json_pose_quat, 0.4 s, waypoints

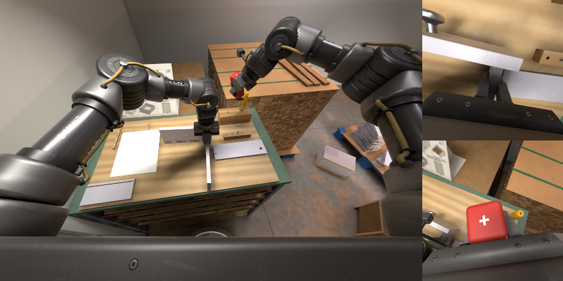R 709 -115 1154, 57 22 -79, 62 -75 23, 42. L 556 20 954, 1 0 -100, 6 -100 0, 15. Base. Head 0 52. Camera 126 0 1514, 61 0 -79, 0 -100 0
{"right": {"position": [0.709, -0.115, 1.154], "rotation": [0.004, 0.878, 0.353, 0.322], "gripper": 0.042}, "left": {"position": [0.556, 0.020, 0.954], "rotation": [0.001, -1.000, -0.029, -0.004], "gripper": 0.015}, "base": [0.000, 0.000, 0.000], "head": [0.000, 0.909]}

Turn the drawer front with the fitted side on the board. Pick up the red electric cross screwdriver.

{"right": {"position": [0.649, -0.135, 1.154], "rotation": [0.021, 0.719, 0.627, 0.301], "gripper": 0.032}, "left": {"position": [0.556, 0.021, 0.954], "rotation": [0.000, -1.000, -0.023, 0.001], "gripper": 0.000}, "base": [0.000, 0.000, -0.001]}
